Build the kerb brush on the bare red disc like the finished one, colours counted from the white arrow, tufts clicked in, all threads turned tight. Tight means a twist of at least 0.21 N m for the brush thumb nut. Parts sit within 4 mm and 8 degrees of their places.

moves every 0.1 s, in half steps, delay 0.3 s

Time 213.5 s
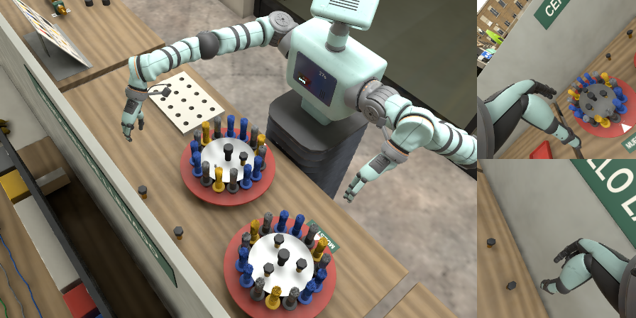C553 R435734449500600500453500412026t512513604i513566605m506536562e486709527 L591709389500600500578500563080t513510603i518411604m503410605e671704417

R503530505e490542498 L501528504500500498500e493538495
R503526507e490542498 L503526505e491536492
R501526504e491540496 L501526504e493534495
R501528504e491542496 L499528504e493538495
R501528504e488542498 L499526504e493538495
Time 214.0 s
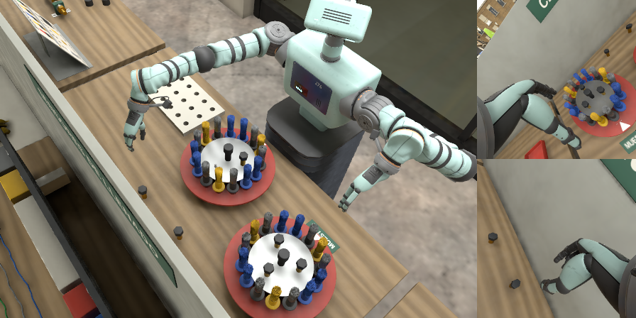C553 R435746449500600501453500412026t512513604i513566605m506536562e483723528 L591720389500600500578500563080t513510603i518411604m503410605e669716415

R499530504e488542498 L499528504e493540495
R501530504e489544496 L501530504e493542495
R501528504e489542496 L502528502e495538495
R501528504500500500500e489542496 L501528504e495536495
R503528505e486544498 L501528504e493540495
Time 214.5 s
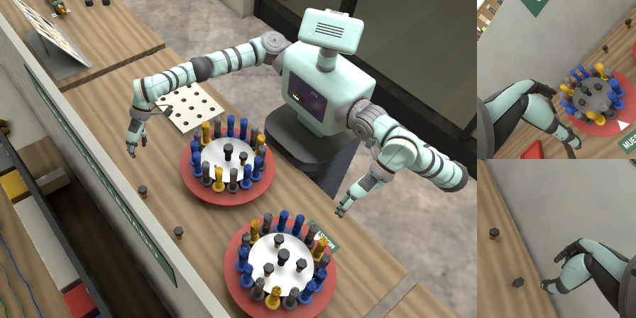C553 R435755449500600501453500412026t512513604i513566605m506536562e479738529 L591730389500600500578500563080t513510603i518411604m503410605e667730413

R503530505e484550497 L503532505e493546493
R501526504e485550495 L503528505e491544492
R501512504e487538496 L503514507500500502500e491532494
R503498505e495514495
hold
